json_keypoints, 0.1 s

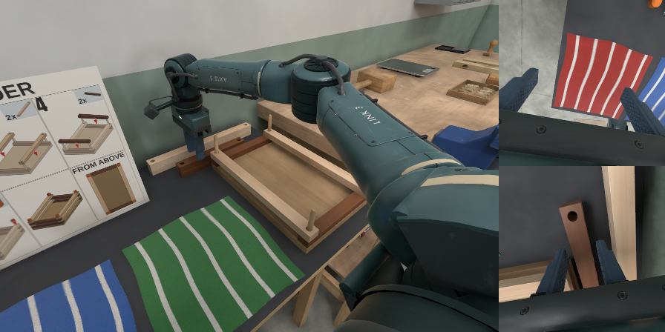R 607 -282 55, 0 0 -100, 100 1 0, 38. L 437 465 211, 0 0 -100, 0 -100 0, 110. Base. Head -39 38. Camera 96 -54 425, 61 -50 -61, -63 -78 0
{"right": {"points": [606.8, -282.7, 175.2, 577.5, -282.4, 55.2, 635.9, -281.8, 55.2]}, "left": {"points": [436.7, 465.2, 330.8, 436.7, 400.2, 210.8, 436.6, 530.2, 210.8]}, "base": [0.0, 0.0, 0.000], "head": [-0.679, 0.661]}

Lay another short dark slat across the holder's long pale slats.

{"right": {"points": [606.6, -282.5, 161.5, 577.3, -282.0, 41.5, 635.7, -282.0, 41.5]}}
